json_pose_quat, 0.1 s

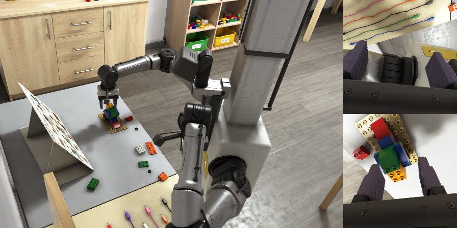R 513 -384 129, 0 0 -100, 97 25 0, 56. L 200 221 427, 1 1 -100, 1 -100 -1, 94. Base. Camera 351 903 1182, -9 -76 -64, -99 2 11
{"right": {"position": [0.513, -0.384, 0.129], "rotation": [0.000, -0.613, -0.790, -0.002], "gripper": 0.056}, "left": {"position": [0.200, 0.221, 0.427], "rotation": [0.005, -1.000, -0.005, -0.003], "gripper": 0.094}, "base": [0.000, 0.000, 0.000]}

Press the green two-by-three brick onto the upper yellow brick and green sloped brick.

{"right": {"position": [0.514, -0.323, 0.128], "rotation": [0.000, -0.729, -0.684, -0.002], "gripper": 0.061}, "left": {"position": [0.199, 0.222, 0.427]}}
